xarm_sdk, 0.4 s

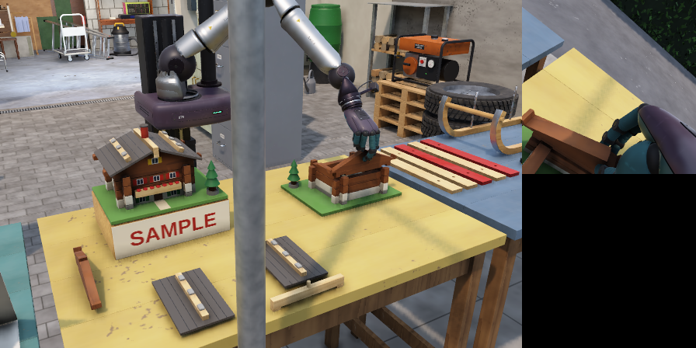R 524 385 143, -2 1 -100, 100 -2 -2, 13, tips 15 30 124, 23 58 126, 6 58 125, -10 43 56, -22 42 51. Base. Camera 1502 -489 616, -81 44 -38, 48 88 0
arm.set_servo_cartesian([523.8, 385.0, 142.8, -179.0, -0.5, 88.9])
arm.set_gripper_position(111)
arm.move_thumb(14.7, 30.3, 124.2)
arm.move_index(22.9, 57.5, 125.7)
arm.move_middle(5.5, 58.1, 125.4)
arm.move_ring(-9.9, 43.2, 55.8)
arm.move_little(-21.9, 42.1, 50.8)
base.move(0.0, 0.0, 0.0)

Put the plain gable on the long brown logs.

arm.set_servo_cartesian([523.8, 384.8, 132.7, -179.1, -0.5, 89.0])
arm.set_gripper_position(0)
arm.move_thumb(18.2, 53.2, 116.3)
arm.move_index(20.5, 42.1, 119.5)
arm.move_middle(5.3, 50.5, 122.0)
arm.move_ring(-10.1, 43.0, 55.7)
arm.move_little(-21.5, 42.1, 50.7)
base.move(0.0, 0.1, 0.0)
